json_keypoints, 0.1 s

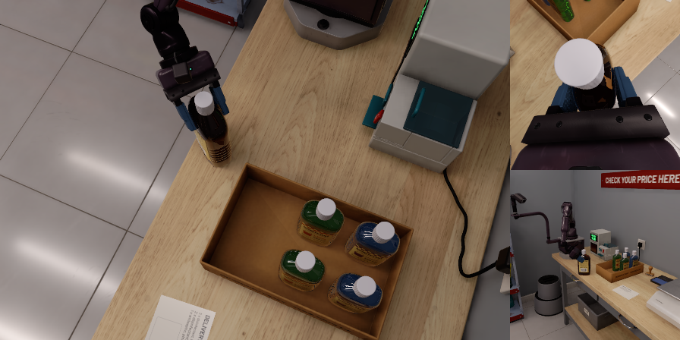R 424 -114 128, 48 62 -62, 79 -61 0, 55. Camera 750 132 897, -32 -15 -94, -40 92 -1
{"arm": {"points": [366.9, -188.5, 202.4, 394.8, -91.2, 128.0, 453.9, -136.6, 128.1]}}

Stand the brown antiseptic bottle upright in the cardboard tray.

{"arm": {"points": [366.9, -188.7, 203.3, 400.7, -95.9, 128.9, 448.1, -132.3, 129.0]}}
